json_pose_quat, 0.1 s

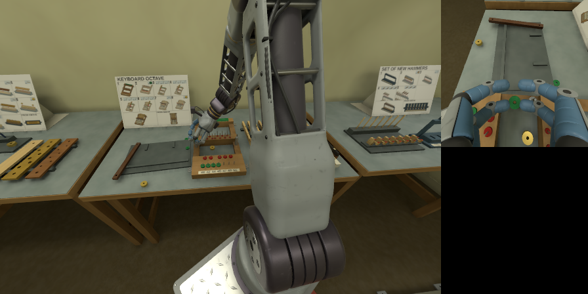R 797 -56 110, 28 59 -76, 90 -43 0, 12, tips 18 -14 131, 18 13 131, -18 16 131, -18 -16 131. Base. Head -35 43. Camera 289 142 542, 60 -42 -68, -58 -82 0
{"arm": {"position": [0.797, -0.056, 0.110], "rotation": [0.186, -0.793, -0.502, -0.292], "gripper": 0.012, "thumb": [0.018, -0.014, 0.131], "index": [0.018, 0.013, 0.131], "middle": [-0.018, 0.016, 0.131], "ring": [-0.018, -0.016, 0.131]}, "base": [0.000, 0.000, 0.000], "head": [-0.614, 0.742]}

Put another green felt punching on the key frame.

{"arm": {"position": [0.737, -0.075, 0.104], "rotation": [0.167, -0.795, -0.528, -0.249], "index": [0.018, 0.014, 0.131], "middle": [-0.018, 0.008, 0.127], "ring": [-0.018, -0.008, 0.127]}}
